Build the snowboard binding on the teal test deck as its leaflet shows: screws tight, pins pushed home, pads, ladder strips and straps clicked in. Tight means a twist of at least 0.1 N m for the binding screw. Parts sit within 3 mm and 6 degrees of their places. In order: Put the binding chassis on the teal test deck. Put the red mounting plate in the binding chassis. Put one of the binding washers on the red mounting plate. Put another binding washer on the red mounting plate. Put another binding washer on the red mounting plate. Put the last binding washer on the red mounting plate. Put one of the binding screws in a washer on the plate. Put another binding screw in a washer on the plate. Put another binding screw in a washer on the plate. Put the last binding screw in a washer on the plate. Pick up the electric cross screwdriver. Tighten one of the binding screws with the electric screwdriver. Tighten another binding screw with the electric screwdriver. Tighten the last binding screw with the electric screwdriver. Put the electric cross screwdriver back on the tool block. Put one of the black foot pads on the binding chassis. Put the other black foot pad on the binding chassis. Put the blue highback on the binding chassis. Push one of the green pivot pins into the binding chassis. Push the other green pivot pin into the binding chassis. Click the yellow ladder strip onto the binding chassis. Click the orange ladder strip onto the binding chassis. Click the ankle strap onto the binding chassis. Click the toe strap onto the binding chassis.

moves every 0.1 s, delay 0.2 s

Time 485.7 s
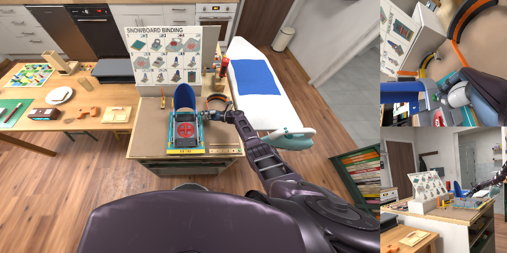C559 R524652360400500498499570571000t512537603i519542605m504540604r492535549l482534544e566609282 E502560

R529499480508494493500t500483501i502515501m501515501r500499504l500499503
R526498473511491491500t500483501i501513500m501516500l500499503e530502475
R525498470513490489500i500510500m500511501e530501473
R523498471513491489500r500500502l500500501e527500473
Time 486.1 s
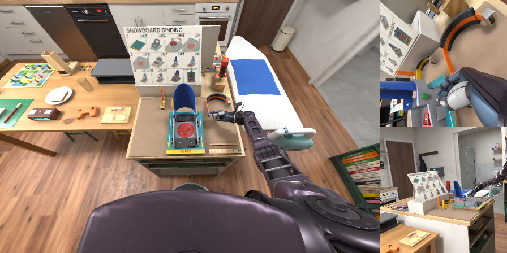C559 R536652355400506493499566575005t513532604i520550605m505549604r492535550l482534545e573608278 E502560

R522498472512491489500t500498500l500500501
R521498473512491489500r500500502l500500501
R519498474512492488500l501500501
R518499475512492488500l501500501
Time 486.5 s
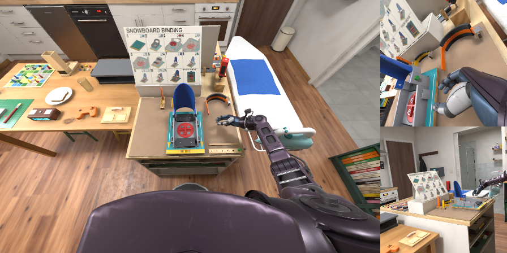C559 R546652343405525482498551586027t513520604i520559605m505559605r492535553l481533548e585608267 E502560

R518499476512492488500r500499501
R517499478512493487500l500500501
R515499479511493486500
R514499480511493487500
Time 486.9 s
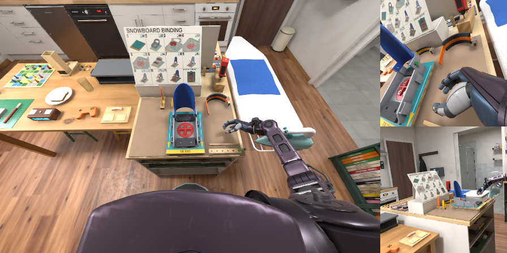C559 R555652332414546478495536593028t513519604i520560605m505560605r492534554l482533549e593606256 E502560

R513499481511493486500
R511500482510493486500
R510500483510493485500
R509500484510493485500
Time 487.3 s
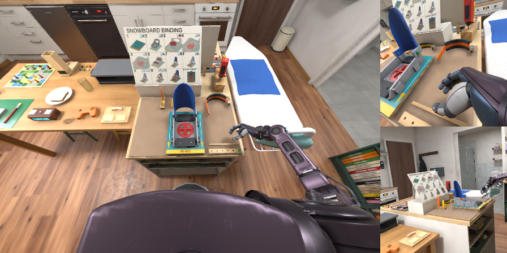C559 R562652323428566479491521597028t513519604i520560605m505560605r492534555l482533549e600602246 E502560

R508500485509493485500
R507500486509494485500
R506501488509494485500
R505501489508494484500
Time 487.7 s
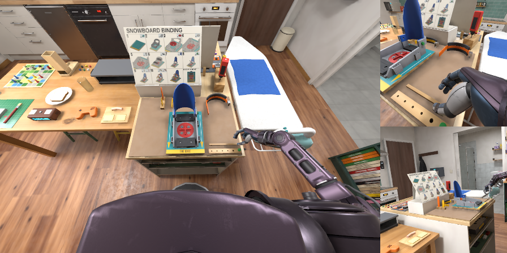C559 R567653316447583483485510598028t513519604i520560605m505560605r492534555l482533549e606596239 E502560

R504501490508494484500
R502501491507493484500
R501502492507493483500
R501502493506494483500
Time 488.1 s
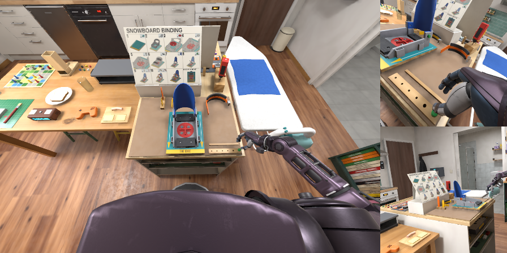C559 R570654312469595491477502597028t513519604i520560605m505560605r492534555l482533549e609591234 E502560

R500502494505494485500
R499502496505495488500
R499501498503497493500
hold
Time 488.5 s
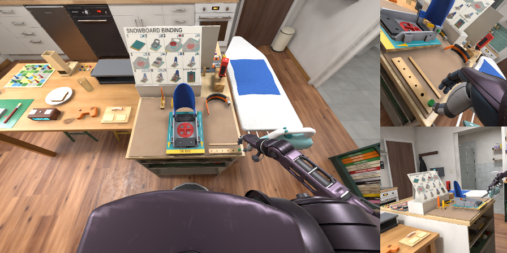C559 R572655309494600498468500595028t513519604i520560605m505560605r492534555l482533549e608591230 E502560

hold
hold
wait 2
R498500501
hold
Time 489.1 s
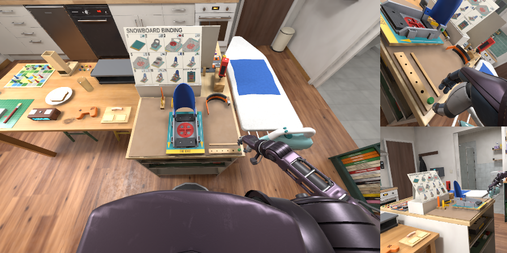C559 R572655308500600500466500594028t513519604i520560605m505560605r492534555l482533549e608592229 E502560

hold
hold
R499506500
R499512500500500499500
R499515501
